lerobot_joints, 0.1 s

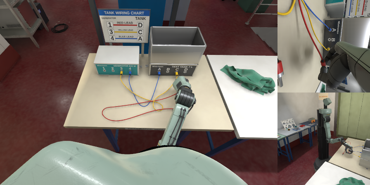R joints -14 7 115 5 -64 -70, 665 136 70, 69 -33 -64, 41 91 -2, 2, tips 23 41 128, 25 71 130, 8 55 76, -13 52 67. Torso joints 592. Base. Head 39 55. Camera 86 46 741, 45 37 -81, 63 -78 0
{"j1.pos": -13.8, "j2.pos": 7.2, "j3.pos": 114.7, "j4.pos": 5.4, "j5.pos": -63.9, "j6.pos": -69.6, "grip.pos": 2, "thumb_x.pos": 22.9, "thumb_y.pos": 41.4, "thumb_z.pos": 127.6, "index_x.pos": 24.6, "index_y.pos": 70.5, "index_z.pos": 130.4, "middle_x.pos": 8.2, "middle_y.pos": 54.5, "middle_z.pos": 75.8, "ring_x.pos": -13.5, "ring_y.pos": 51.6, "ring_z.pos": 66.8, "t1.pos": 591.5, "forward.pos": 0.0, "left.pos": 0.0, "turn_left.pos": 0.0, "pan.pos": 39.1, "tilt.pos": 54.6}

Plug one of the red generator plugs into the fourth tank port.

{"j1.pos": -7.8, "j2.pos": 9.7, "j3.pos": 111.5, "j4.pos": 22.0, "j5.pos": -67.0, "j6.pos": -85.8, "grip.pos": 0, "thumb_x.pos": 23.6, "thumb_y.pos": 49.2, "thumb_z.pos": 124.7, "index_x.pos": 26.2, "index_y.pos": 60.7, "index_z.pos": 125.2, "middle_x.pos": 8.2, "middle_y.pos": 54.5, "middle_z.pos": 75.9, "ring_x.pos": -13.4, "ring_y.pos": 51.1, "ring_z.pos": 66.9, "t1.pos": 591.5, "forward.pos": 0.0, "left.pos": 0.0, "turn_left.pos": 0.0, "pan.pos": 39.0, "tilt.pos": 54.6}
